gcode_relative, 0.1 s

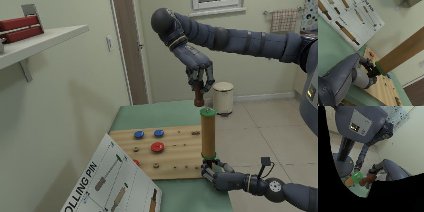R 461 21 365, 1 0 -100, -88 48 0, 18, tips 14 29 125, 24 61 126, 6 62 125, -10 43 56, -22 42 51. L 436 18 61, 56 -82 -5, -83 -56 -2, 18, tips 16 -28 124, 24 -61 125, 6 -62 125, -10 -43 56, -22 -42 50. Base. Camera 447 639 629, 21 -87 -45, -98 -17 -11

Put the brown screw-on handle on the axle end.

T1 G91 G1 X-0.2 Y-1.0 Z0.0 A0.0 B0.0 C-1.0 S3.0
T2 G91 G1 X0.0 Y0.0 Z0.0 A0.0 B0.0 C0.0 S3.4
